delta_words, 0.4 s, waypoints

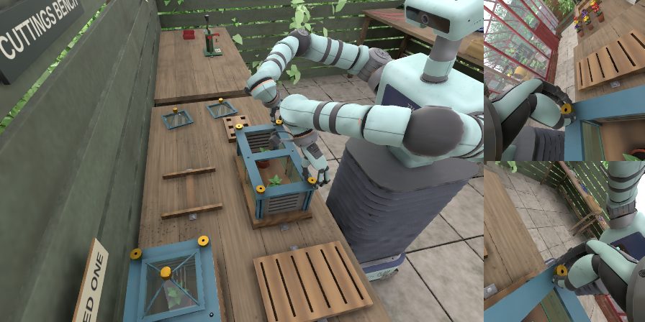R 131 523 758, 0 100 0, 84 0 54, 17, tips 12 24 104, 20 52 106, 5 55 105. L 193 523 465, 0 100 0, -68 0 73, 17, tips 13 -26 104, 20 -54 105, 5 -57 105. Base. Camera 690, -1 69 72, 100 1 0

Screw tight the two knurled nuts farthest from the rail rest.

R down 1 away 2 cw 52 close 15t502508498i499496499m500495498 L right 1 up 1 cw 53 close 15t500493498i499505498m500502499 B500500500
